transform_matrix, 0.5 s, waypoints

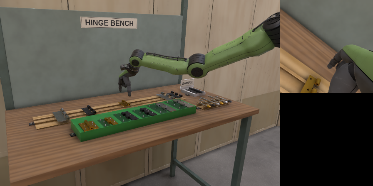R 564 -620 84, -2 -2 -100, 31 -95 1, 58, tips 15 -3 124, 15 97 125, 6 44 74, -10 40 66. Base. Camera 784 515 431, -25 -92 -29, -97 25 2
matrix: 0.951 0.310 -0.021 0.564 0.310 -0.951 -0.017 -0.620 -0.025 0.009 -1.000 0.084; gripper: 0.058; thumb: 0.015 -0.003 0.124; index: 0.015 0.097 0.125; middle: 0.006 0.044 0.074; ring: -0.010 0.040 0.066
base: 0.000 0.000 0.000

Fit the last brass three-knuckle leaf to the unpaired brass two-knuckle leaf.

matrix: 0.950 0.311 -0.007 0.558 0.311 -0.950 -0.007 -0.621 -0.008 0.004 -1.000 0.026; thumb: 0.016 -0.003 0.124; index: 0.016 0.097 0.125
